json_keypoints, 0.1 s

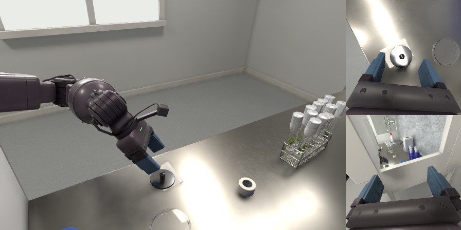R 543 89 368, 30 95 -7, 95 -30 4, 94. L 467 734 84, 35 50 -79, 83 -56 1, 72. Camera 871 557 487, -74 42 -53, 48 87 2
{"right": {"points": [507.2, -25.2, 376.9, 488.7, 105.9, 365.8, 597.4, 72.2, 370.8]}, "left": {"points": [425.1, 673.8, 179.1, 504.8, 707.9, 84.3, 428.9, 759.9, 83.7]}}

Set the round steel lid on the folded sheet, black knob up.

{"right": {"points": [507.3, -25.3, 376.8, 488.8, 105.8, 365.6, 597.6, 72.0, 370.6]}, "left": {"points": [412.1, 654.0, 206.4, 494.7, 685.8, 111.3, 412.1, 742.1, 110.8]}}
